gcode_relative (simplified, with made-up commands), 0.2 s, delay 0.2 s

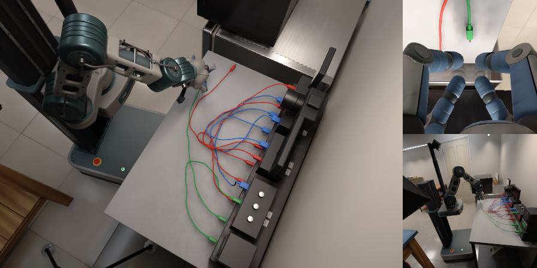R 429 138 100, 11 58 -81, -59 69 42, 28, tips 0 -25 156, 23 0 155, 0 22 155, -22 0 155. Base. Camera 588 -470 1035, -9 37 -93, 96 27 2

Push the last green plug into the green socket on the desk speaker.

G91 G1 X2.0 Y9.5 Z-18.9 A6.2 B-0.9 C0.4 S38.0
